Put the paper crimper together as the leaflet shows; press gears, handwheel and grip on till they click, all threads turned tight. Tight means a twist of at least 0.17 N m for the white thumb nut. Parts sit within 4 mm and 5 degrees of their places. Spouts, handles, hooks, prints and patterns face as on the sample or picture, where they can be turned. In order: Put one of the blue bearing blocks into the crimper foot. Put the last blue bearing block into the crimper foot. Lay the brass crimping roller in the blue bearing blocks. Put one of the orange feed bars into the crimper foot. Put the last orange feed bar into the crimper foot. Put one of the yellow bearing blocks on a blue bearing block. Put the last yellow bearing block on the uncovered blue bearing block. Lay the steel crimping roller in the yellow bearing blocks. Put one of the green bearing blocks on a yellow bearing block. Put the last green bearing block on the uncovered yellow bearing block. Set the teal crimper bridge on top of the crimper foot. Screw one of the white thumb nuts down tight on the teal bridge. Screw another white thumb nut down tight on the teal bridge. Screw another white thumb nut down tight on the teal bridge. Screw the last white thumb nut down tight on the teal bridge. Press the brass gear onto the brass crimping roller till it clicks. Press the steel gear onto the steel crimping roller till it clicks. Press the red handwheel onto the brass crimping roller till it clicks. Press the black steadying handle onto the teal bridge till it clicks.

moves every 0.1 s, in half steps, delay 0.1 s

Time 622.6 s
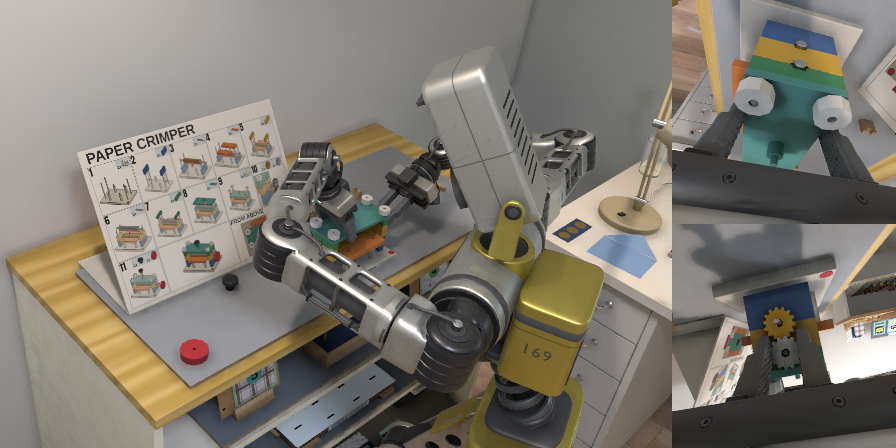C534 R547735600437549440569500428025e648689613 L524729579529592528431500572071e496680492

R494498493
hold
hold
hold
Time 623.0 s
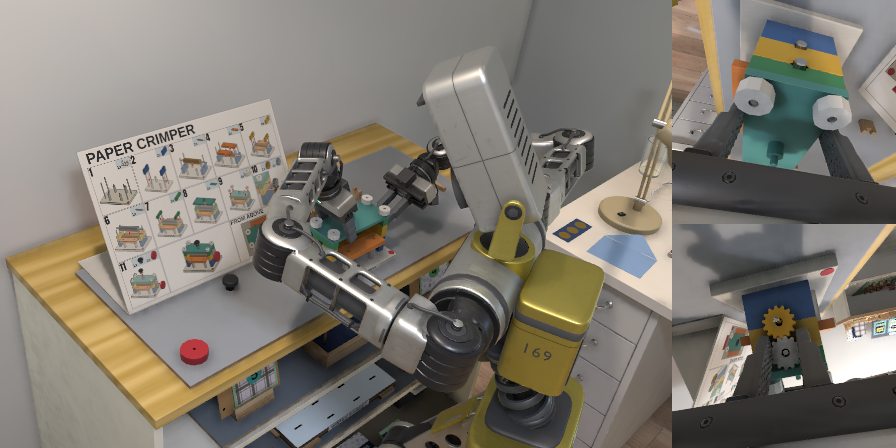C534 R547735600437550440569500427025e648689613 L524729579529592528431500572071e496680492

R494500493 L504500502
R490500492 L505500504
R489500489 L508500506
R487500486 L510500508
hold
L511500509
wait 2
R484500482 L512500512501500498500
R482500481 L516500513
R479500478 L517500516
R478500475 L521500517
hold
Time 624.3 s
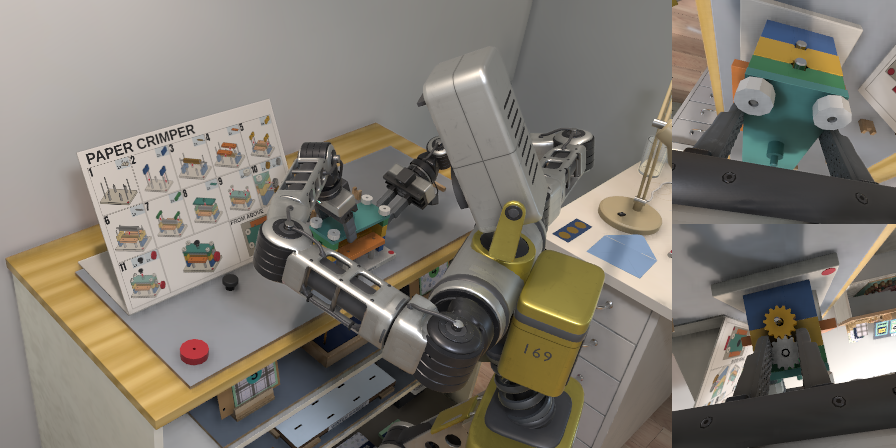C534 R546735600437550441568500427025e648689613 L524729579529592528431500572071e496681492

R478498475
hold
hold
R488498486 L511500509
R497500497499498502512 L504500502
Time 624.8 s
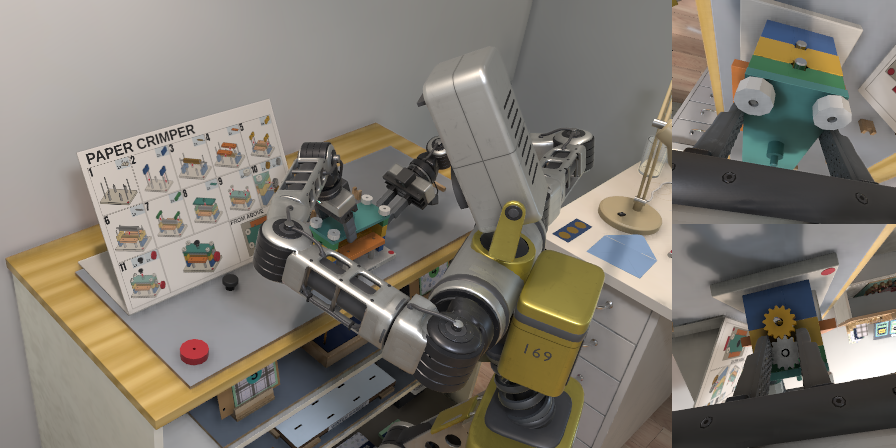C534 R547735600437551441569500427025e648689613 L524729579529592528431500572071e496681492

R498500499499498502500 L500500500
R500500500
R502500501
hold
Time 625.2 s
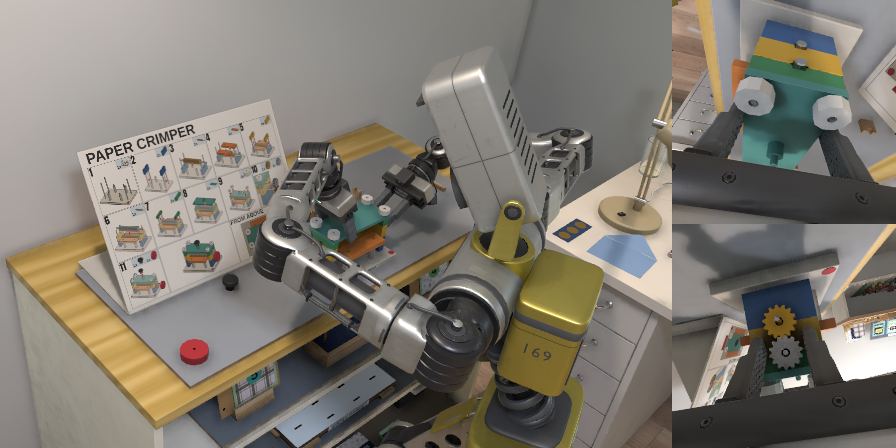C534 R546735600438550440570500428037e648689613 L524729579529592528431500572071e496680492

hold
R506498507 L500500500501500498515
R512492512
R517482516 L500494500
